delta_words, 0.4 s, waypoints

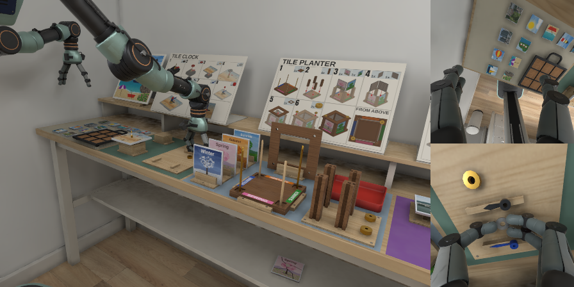R -58 382 1068, 0 100 0, -71 0 71, 13, tips 0 -16 129, 12 14 130, -12 14 130. L -655 162 1366, 0 100 0, 96 0 -26, 126, tips 0 75 145, 12 -74 147, -12 -74 147. Base. Camera 1207, 1 31 95, 100 -4 0

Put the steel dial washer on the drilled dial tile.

R left 2 up 5 tipaway 0 close 13t500504498i500497499m500497499 L right 0 B500500500
